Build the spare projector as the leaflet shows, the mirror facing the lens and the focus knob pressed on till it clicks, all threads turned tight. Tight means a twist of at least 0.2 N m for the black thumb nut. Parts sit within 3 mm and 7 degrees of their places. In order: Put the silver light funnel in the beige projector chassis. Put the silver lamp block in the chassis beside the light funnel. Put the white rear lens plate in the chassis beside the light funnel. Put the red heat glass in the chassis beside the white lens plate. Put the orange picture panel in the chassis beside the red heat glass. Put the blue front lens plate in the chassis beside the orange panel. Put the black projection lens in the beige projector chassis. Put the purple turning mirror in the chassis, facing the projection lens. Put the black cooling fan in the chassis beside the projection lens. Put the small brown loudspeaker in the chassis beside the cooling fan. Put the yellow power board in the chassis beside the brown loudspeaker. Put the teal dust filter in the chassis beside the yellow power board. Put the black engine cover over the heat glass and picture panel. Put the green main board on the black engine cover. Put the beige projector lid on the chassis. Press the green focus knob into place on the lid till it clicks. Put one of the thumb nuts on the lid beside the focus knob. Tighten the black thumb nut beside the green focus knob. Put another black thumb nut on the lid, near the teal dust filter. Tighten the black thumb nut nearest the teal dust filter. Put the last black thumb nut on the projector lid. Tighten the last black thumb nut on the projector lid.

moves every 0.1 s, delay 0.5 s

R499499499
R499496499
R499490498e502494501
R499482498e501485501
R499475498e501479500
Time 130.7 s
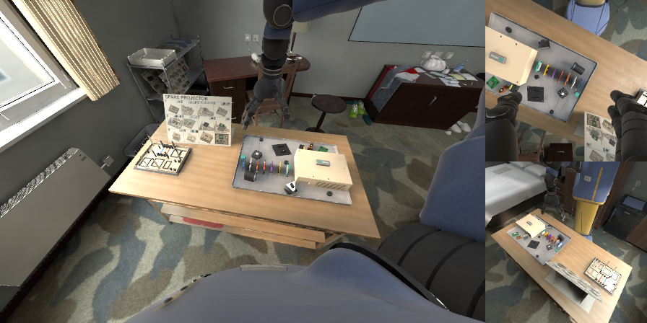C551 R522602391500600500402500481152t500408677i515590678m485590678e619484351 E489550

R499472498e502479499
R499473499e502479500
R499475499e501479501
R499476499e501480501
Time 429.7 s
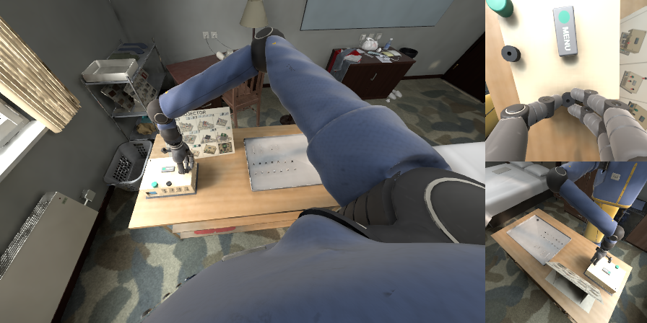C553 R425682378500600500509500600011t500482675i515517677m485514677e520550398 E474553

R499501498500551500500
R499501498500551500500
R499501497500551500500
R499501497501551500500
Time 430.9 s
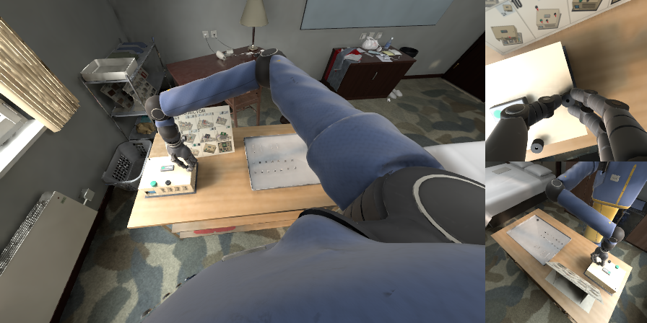C553 R423680379500600500594500466011t500482675i515516677m485514677e524564399 E474553

R499501497500549500500e499499500
R499501498500547500500e498495500
R499501498500546500500
R500501498500546500500
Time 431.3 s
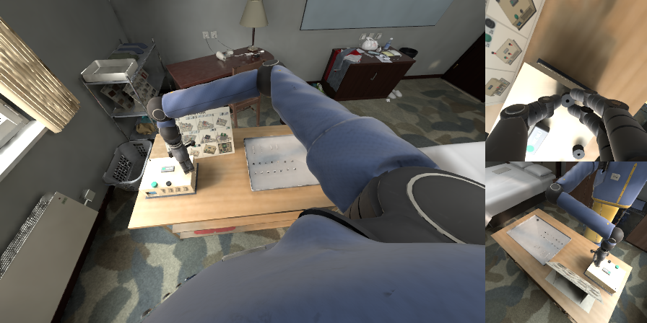C553 R423682379500600500547500412011t500481675i515516677m485513677e525571398 E474553

R500501498501545500500e502505500
R500501497501545500500e498493501
R499501497500545500500
R500501497500545500500e501507499
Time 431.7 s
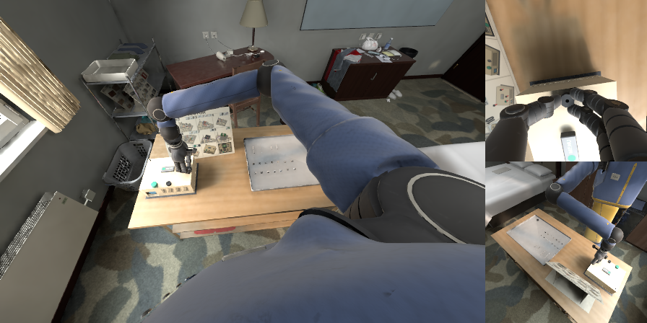C553 R424682380500600500481500402011t500481676i515516677m485513677e525572398 E474553

R500501497500546500500i500483493m500488496
R500501497500546500500e499498500
R500501497500547500500e499492501
R500501497501549500500
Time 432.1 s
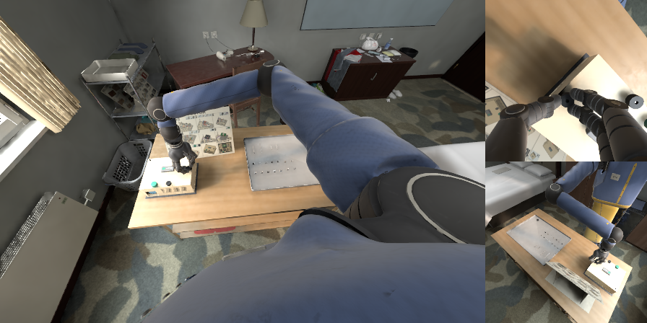C553 R424682380500600501425501433011t500481676i515516677m485513677e526572398 E474553

R500501497500550500500
R499501497500548501500e500501500
R500501497500546500500e498492501
R499501497500534500500
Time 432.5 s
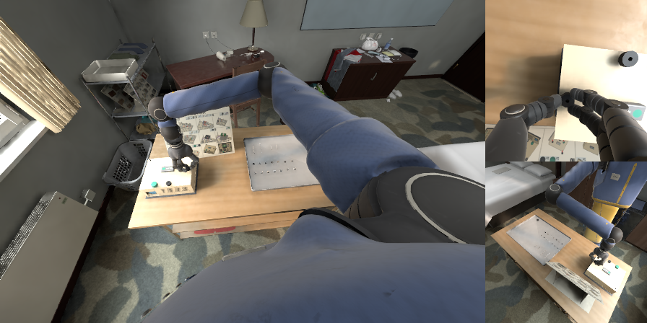C553 R424682379501600500400501492011t500481675i515516677m485514677e526573398 E474553

R499501498500517500500
R500501498
hold
Rt500520491i500483493m500488495
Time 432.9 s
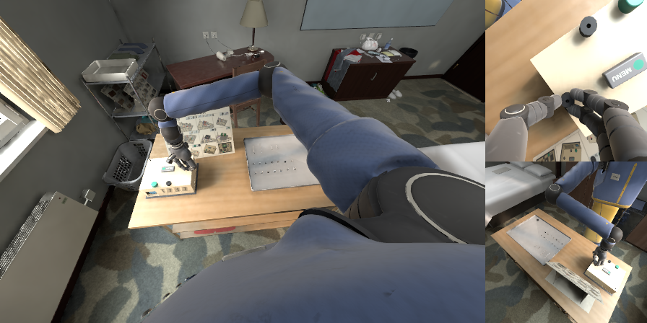C553 R425682379500600500418500558011t500481675i515516677m485514677e527573398 E474553

Rt500510496i500492497m500494498
Rt500499500i500500501m500500501
Rt500498500i500501500m500502500
Rt500497500i500503500m500503500
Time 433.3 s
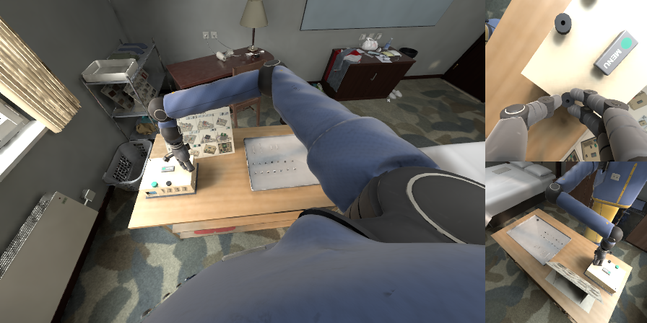C553 R425682379500600500434500575011t500482675i515516677m485514677e526572398 E474553

Rt500497500i500504500m500504500
Rt500495500i500505500m500508500
Rt500496501i500506501m500509501
Rt500495501i500506501m500510501
Rt500496501m500504501
Rt500496501i500504501m500502501
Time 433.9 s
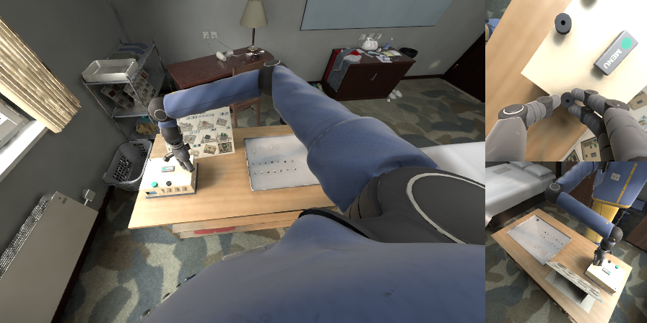C553 R425682379500600500434500575016t500479676i515519677m485516677e527572398 E474553

R499498498500493500500e496488501
R498495498500481500500t500501500i500499500m500499500e495479502
R498494498500468500500t500506499i500495499m500496499e494484501
R500496499500457499500t500510497i500492498m500493498e499489501
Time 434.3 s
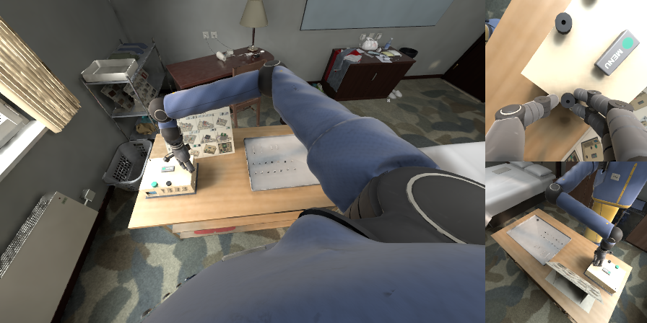C553 R425682379500600500434500575027t500475676i515524678m485525678e527572398 E474553

R500497500500451500500t500501500i500499500m500501500e499488501
R500498500500449500500t500497501i500502501m500502501
R500498500500449500500t500495502
R499499499500448499500e496486500
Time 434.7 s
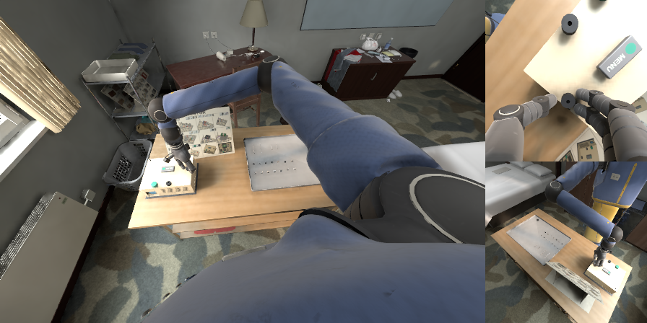C553 R424681378500600500422500562030t500473677i515526678m485525678e525566399 E474553

R500499499500448499500i500501500
R499498500500449500500e495485500
R499499500499449500500
R499499499500449500500
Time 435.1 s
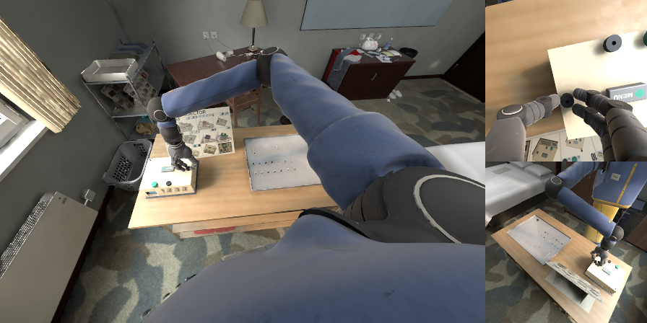C553 R424681379500600500400500497025t500476676i515523678m485524678e524561399 E474553

R498498499500449500500
R498499499500449499500e491481499
R499498499500449499500
R499498498500448500500e491482497
